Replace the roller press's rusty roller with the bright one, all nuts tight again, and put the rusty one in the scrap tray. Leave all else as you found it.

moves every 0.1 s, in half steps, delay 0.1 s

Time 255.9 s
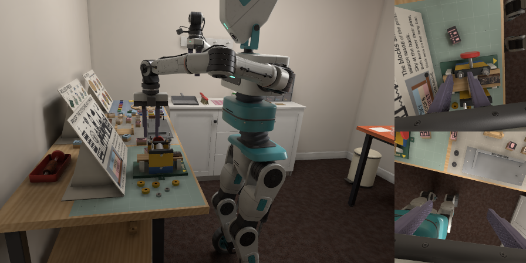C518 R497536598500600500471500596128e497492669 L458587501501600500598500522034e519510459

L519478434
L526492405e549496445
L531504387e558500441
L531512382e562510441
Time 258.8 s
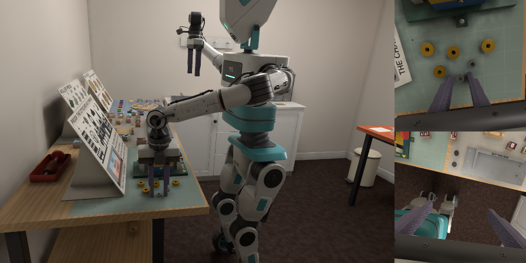C518 R497536598500600500471500596128e497492669 L474621443501600500598499522034e543527435

hold
hold
hold
hold
L500474500
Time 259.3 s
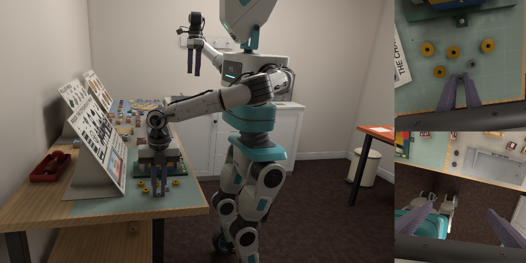C518 R497536598500600500471500596128e497492669 L474621443501600500598499522017e543527435

L499446504
L492424523e502466500
L486416546e493460507
L482414562e484458514
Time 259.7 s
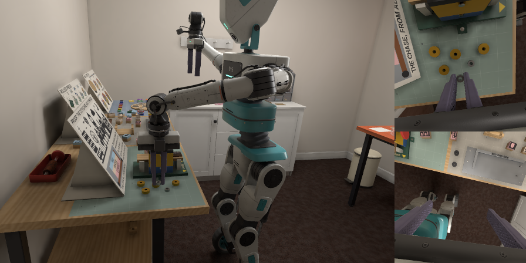C518 R497536598500600500471500596128e497492669 L472606448500600500598500522017e544521435

L481418570e477462518
L478422573e472462524
L477426577
L474440585
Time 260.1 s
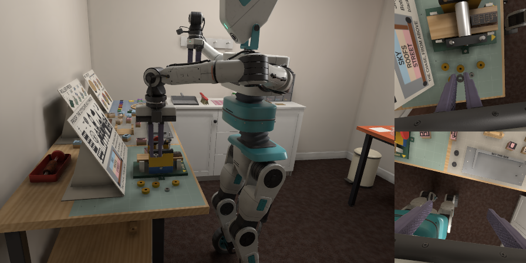C518 R497536598500600500471500596128e497492669 L468589464501600500598500522017e538512440

L474460587
L479488566
L488510539
L495514517
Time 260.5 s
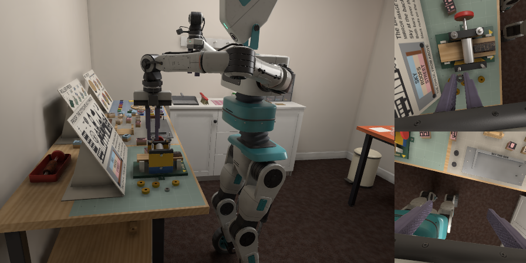C518 R497536598500600500471500596128e497492669 L463584478501600499598499522017e531510446

hold
hold
hold
hold
L500522500e500502500
